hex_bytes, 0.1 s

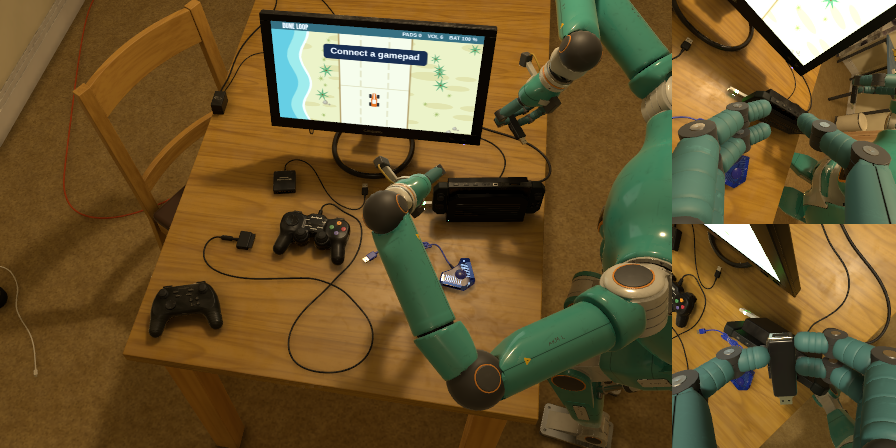R 294 1111 990, -38 91 14, 83 28 48, 18, tips 0 -20 129, 12 16 130, -12 16 130. L 104 1081 822, 34 60 72, 77 -62 16, 23, tips 0 21 145, 12 -19 147, -12 -19 146. Base. Camera 2097, -5 83 56, 100 6 0

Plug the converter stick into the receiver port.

7FE6E58208C686676BF8880080080080080080080080080084C83581E7C18078B1D02800800800800800800800800800800800800
